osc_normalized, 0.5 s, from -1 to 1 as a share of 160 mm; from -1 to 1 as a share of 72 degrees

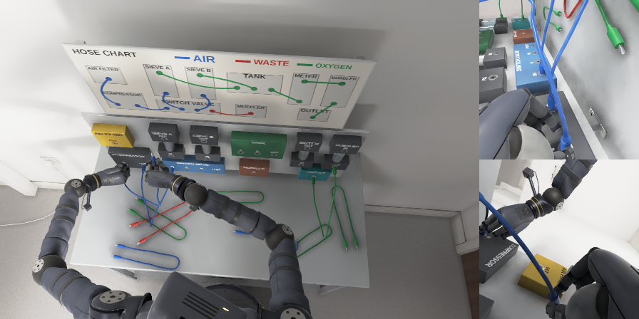R 558 236 334, 88 38 -27, -40 92 0, 1, tips 15 36 125, 15 59 126, 7 45 63, -10 43 56, -22 42 51. L 619 425 104, 81 -4 -59, 5 100 -1, 8, tips 16 -29 124, 16 -58 126, 7 -45 62, -10 -43 56, -22 -42 51. Base. Camera 83 -102 1442, 42 4 -91, 8 -100 -1

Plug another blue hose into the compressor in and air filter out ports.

[0.000, 0.000, 0.000, 0.000, 0.000, 0.000, 1.00, 0.000, 0.000, 0.000, 0.000, 0.000, 0.000, 0.000, 0.000, 0.000, 0.000, 0.000, 0.000, 0.000, 0.000, 0.000, 0.000, 0.000, 0.000, 0.000, 0.000, 0.000, 0.59, -0.006, 0.028, 0.000, -0.002, -0.069, -0.007, 0.000, 0.009, 0.069, 0.003, 0.012, 0.046, 0.002, 0.012, 0.043, 0.000, 0.000, 0.000]
